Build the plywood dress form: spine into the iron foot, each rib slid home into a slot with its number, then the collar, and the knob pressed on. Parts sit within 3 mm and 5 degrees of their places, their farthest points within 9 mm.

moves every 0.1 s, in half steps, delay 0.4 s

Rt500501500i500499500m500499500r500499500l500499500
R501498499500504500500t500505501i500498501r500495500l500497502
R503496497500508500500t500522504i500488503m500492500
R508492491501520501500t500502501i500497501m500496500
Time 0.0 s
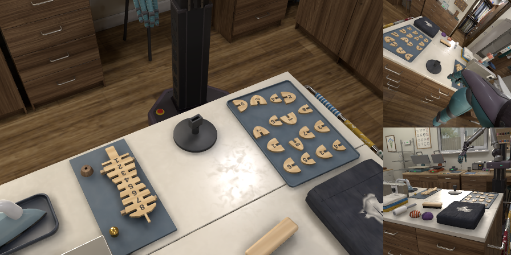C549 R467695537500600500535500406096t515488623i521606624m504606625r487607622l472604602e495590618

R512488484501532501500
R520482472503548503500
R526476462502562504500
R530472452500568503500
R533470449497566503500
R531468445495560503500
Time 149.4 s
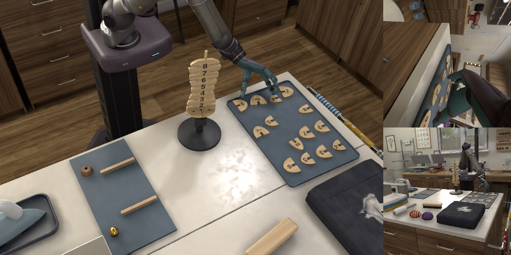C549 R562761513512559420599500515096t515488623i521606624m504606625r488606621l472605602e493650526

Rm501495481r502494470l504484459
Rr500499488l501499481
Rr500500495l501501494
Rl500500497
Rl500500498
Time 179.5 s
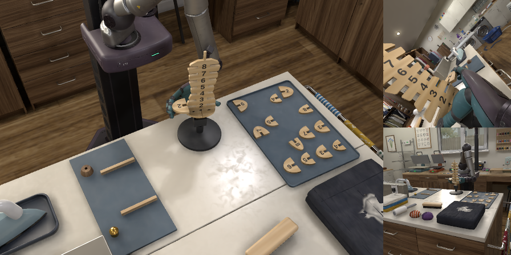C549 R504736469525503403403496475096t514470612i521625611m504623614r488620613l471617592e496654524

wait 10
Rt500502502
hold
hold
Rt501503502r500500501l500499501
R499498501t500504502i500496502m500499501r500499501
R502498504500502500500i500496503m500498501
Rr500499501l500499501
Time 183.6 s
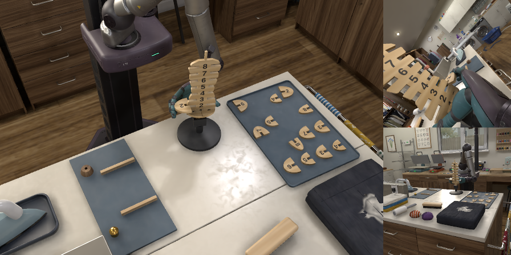C549 R504736469524504403403496476096t515477616i521621614m504616618r487617616l472612596e496655525

R499498504t501496499i500500501m500505499r500504497l500504497
R500498506t500501501i500502499m500505499r500499500l501500500
Rt501512504i500497501m500501500r500499501
Rt501525507i499490504m500494502l500498502
Rt501531507i499484506m500492502
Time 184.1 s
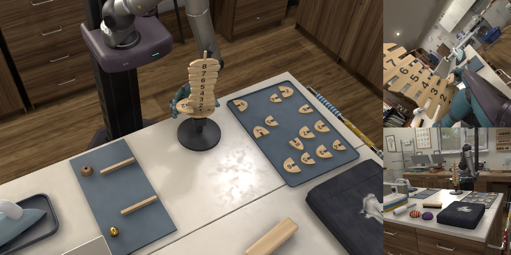C549 R505736469524503403403496476096t515479617i521617616m504613619r487615617l471612597e496655525

hold
Ri500483506m500496501r500499500l500499500
Rt499523504r500499501l500499501
Rt498521504m500499501r500499501
Rt497519503i501489504r500499501
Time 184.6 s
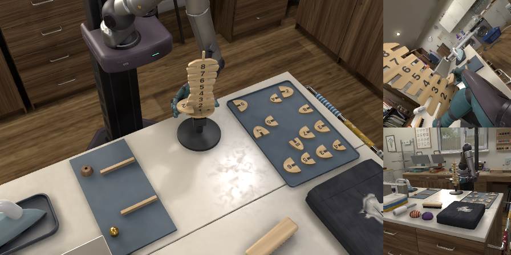C549 R506736470524503403403496476096t516486620i520617617m504610620r487615617l472611597e497655525

Rt497514502i501491503m500501500
Rt499489495i501502501m500507499r500502498l500502498
Rt499488495
Rt499489495
Rt501496499
Rt501501501l499503497
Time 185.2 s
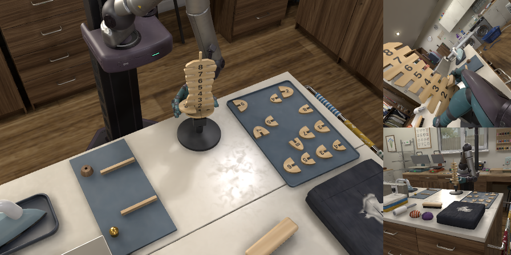C549 R506736470524503403403496476096t515488621i520613618m504608621r487613619l472610598e497655525

Rt501503501
Rt500503501
R500500503500504500500
R505500510499508501500
R508500512499510501500t500502500i500497501r500498501l500501499
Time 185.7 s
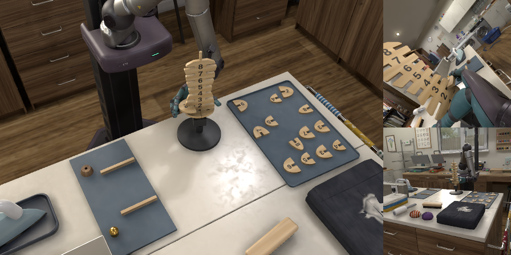C549 R505736470524503403403496476096t515476617i521615619m504615620r487615616l472610598e496655525

Rt500508503i500493503m500498501
Rt500502501i500496502m500499500r500494504l500497502
R503498505499502499500t500508503i500493503m500498501
Rt500515504i499490504m500496501
Rt500496499i500499500m500500501r500504498l500504498
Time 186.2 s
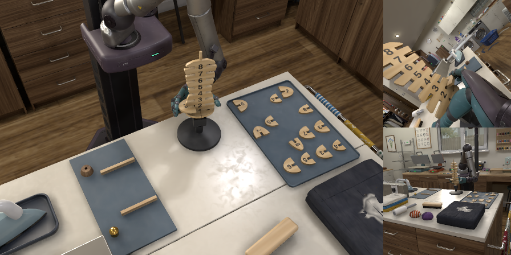C549 R506736471520503402402495480096t516481618i521615619m504615620r487614617l473609599e497656525

Rt500492497
Rt500491497i499498500
Rt500501501i499497502m500499500r500495503l499498502
Rt500514504i499492503m500497500r500494503
Rt500526506i500486505m500493501
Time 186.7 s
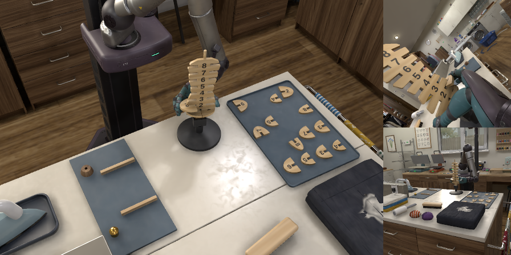C549 R507736472519503402402495481096t515485621i522614620m504612622r487612619l473607601e498656525

Rt500528504i500483505m500493501
Rt501523503
Rt501520503i499484505m500498501r500499500
Rt500516503m500500501l500501500
Rt499513502i499486504
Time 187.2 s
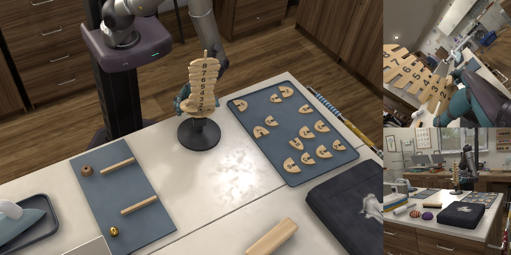C549 R507736472519503402402495481096t515489622i521613620m504608622r487608621l472604602e498656526

Rt500490497i500499501m500506500r500504498l500504497
Rt500488496i500499501
Rt500489496
Rt500497499
R499500501500502500500t500502501i500498501
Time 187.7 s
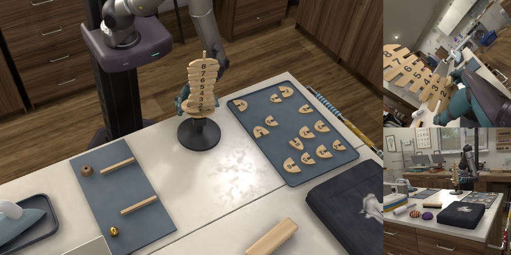C549 R507736472519503402402495481096t515492623i521611621m504605623r488607621l472604602e498656526

R497500503500506500500
R497500506500508500500
R497498506500508500500
R497498503
Ri500498500
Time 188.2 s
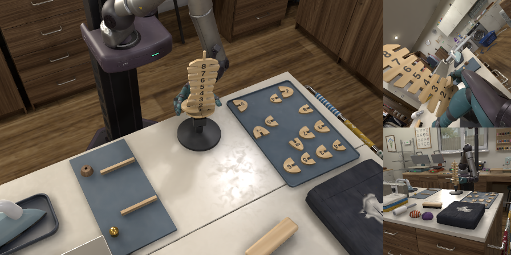C549 R507736472518503402402495482096t515482620i521611622m504611623r487611619l472608599e498656525

Rt500503501i500497501m500499500r500496502l500497502
Rt500507502i500495502m500497501r500493502l500494504
Rt500515504i500491503m500495501r500494502
Rt500523504i500486504m500493501
Rt500522504i500486504
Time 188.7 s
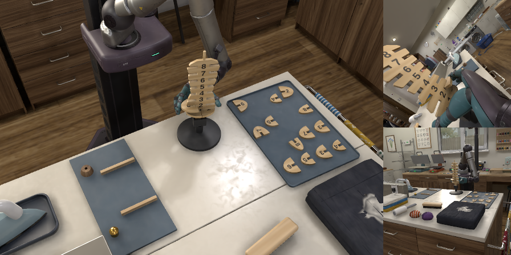C549 R506736472514503401401495485096t515483621i521610622m504611623r487611619l472608599e499657525

R499498501i500485505m500495501r500497500l500499501
R500498503500502500500t500495499i500499501m500498501r500498500
Rt500501500i500496501m500497501r500497500l500498501
Rt500510502i500492502m500496501r500498500l500498501
R503500503t501517503i500490503m500495501
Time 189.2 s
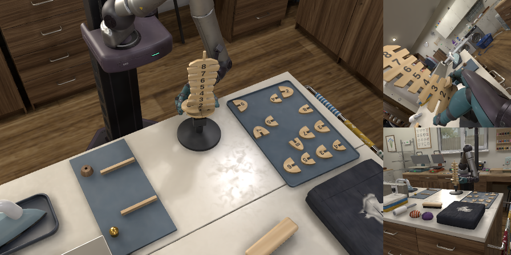C549 R507736472514503401401495485096t515491623i521609623m504603625r488604622l472602603e499657525

R504500504499502501500t500499500i500495502m500506499r500505500l500504498e509504514
Rr500505500e509502514
Rt500496499i500492503m500506499
Ri500492503
Rt500505502i500496502m500499501r500495500l500496502
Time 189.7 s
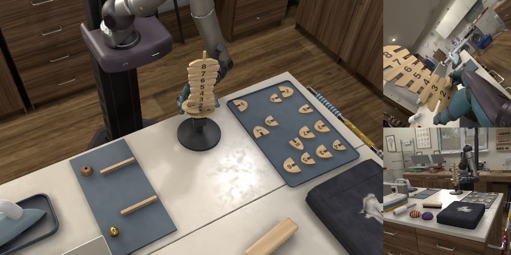C549 R507736473514503401401495486096t515492624i521609622m504598626r488601621l472600605e499657525

Rt500503501i499490503m500497500r500497500l500498501
Rt500507501i499495502m500494500r500495500l500497502
R500498500t500504501i499496501m500501500r500498500
Rt500511502i500494502m500501500
Rt500511503i500492503m500501500
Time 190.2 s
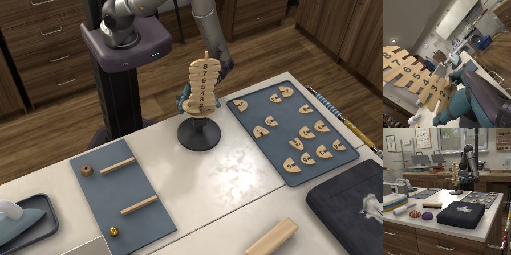C549 R507736473512502401401494488096t515489623i522609623m504604625r488602622l472601604e500658527

hold
hold
Ri500491503
Rt500511502m500499500
Rt500512502i499489503
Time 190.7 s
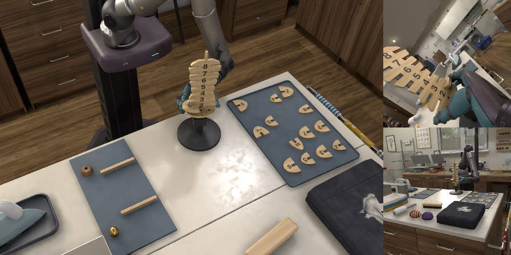C549 R507736473512502401401494488096t515492624i521609623m504603625r488600621l472600605e500658527

Rt500513503i499488504m500498501
Rt500514502i499487504
Rt500516502i500486504m500498500
Rt501517503i500485505
Rt501517503i500485505m500499500
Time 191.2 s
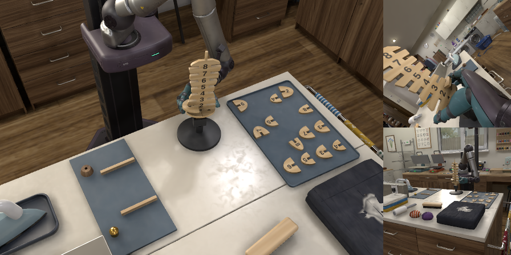C549 R508736473513502401401494487096t515493624i521610623m504602625r488600621l472600605e500657527

Rt501518503i500484505
Rt500520502m500498500
Rt500522502
Rt501523502i499485504m500498500
hold
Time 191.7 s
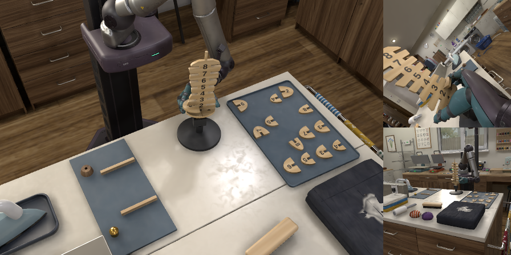C549 R508736473512502401401495487095t515494625i521608623m504599626r488600621l472600605e500657527

Rt500524502i500484504m500497500
Rt500525502m500496500
Rt500527502i500483504
hold
Rt501529502m500495501
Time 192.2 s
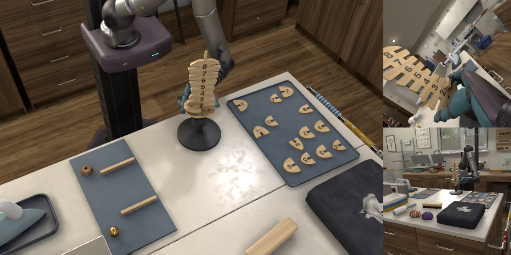C549 R508736473512502401401495487092t515495625i521606624m504599626r488600621l472600605e500657527

R493498499500504500500t501530502i500484504m500494501
R490498499500506500500t501531501i500483504m500493501
Rt500532501i500482504
R490498499500506500500t500533501m500492500
R493498499t500534500
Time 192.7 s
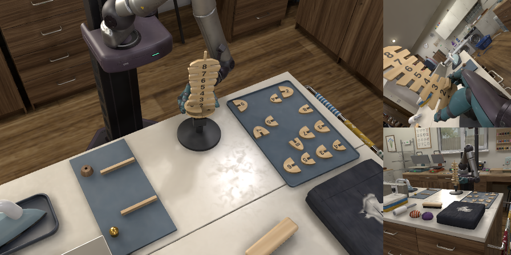C549 R508736473513502401401495487091t515496625i521604625m504599626r488600621l472600605e500657527

R496498499t499536500i500483503m501491500
hold
Rt499537499i500483503m501490500
Rt499538499
Rt499539498i500483503m500489500
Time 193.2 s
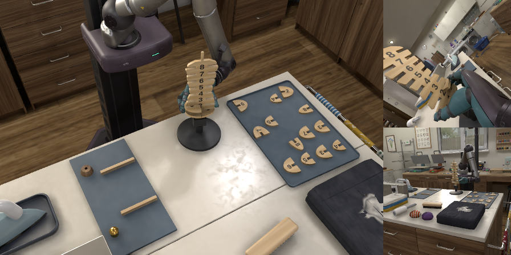C549 R508736474509502400401495490088t516497625i521602625m503599626r488600621l472600605e500658527

Rt499540498i500482503
Rt499541498i501481504
hold
Rt499542495i500476504m501489501r500496500l500497501
hold
hold
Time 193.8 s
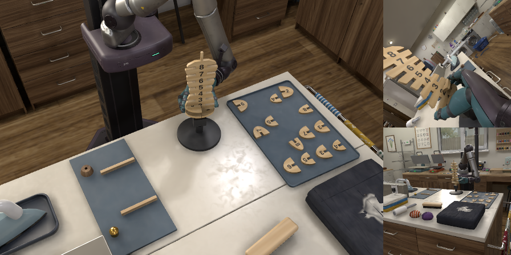C549 R508736474509502400400495491086t516499626i520601626m504598626r488600621l472600605e500658527

R497498500t498542495r500493501e506502508
R500498503e509502516
hold
hold
Ri501476503m500487499
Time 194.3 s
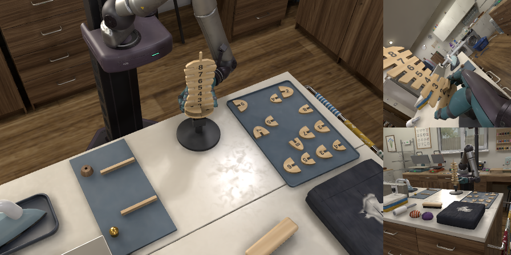C549 R508736474509502400400496491084t516500625i521602626m504596626r487598621l472597606e500658527

Rr502498500
Rr502501500
hold
Rt499531498i500481504m499489500r501501500l501499501
Rt500510501i500494502m500496500r500499500l500501500
